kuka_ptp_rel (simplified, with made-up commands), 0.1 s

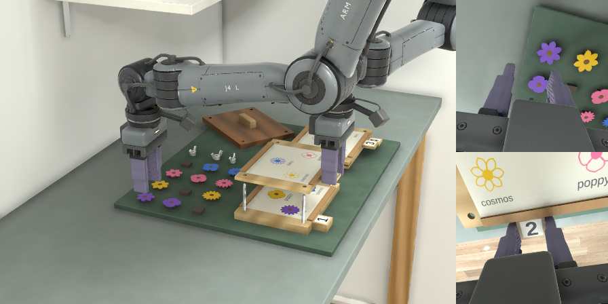R joints -1 5 -73 99 12 -94 61, 163 94 106, -1 0 -100, 1 -100 0, 33. L joints 13 -1 -4 72 -6 -85 13, 505 207 73, 0 0 -100, 5 -100 0, 44. Torso joints 741. Base. Camera -207 1351 737, 39 -83 -41, -91 -42 -1

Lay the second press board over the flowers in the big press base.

R: PTP_REL {A1 0.10, A2 -0.36, A3 -0.01, A4 -0.49, A5 -0.01, A6 0.14, A7 0.01}
R: GRIP(24.4)
L: PTP_REL {A1 1.21, A2 0.03, A3 0.63, A4 -1.51, A5 -0.24, A6 0.14, A7 -0.43}
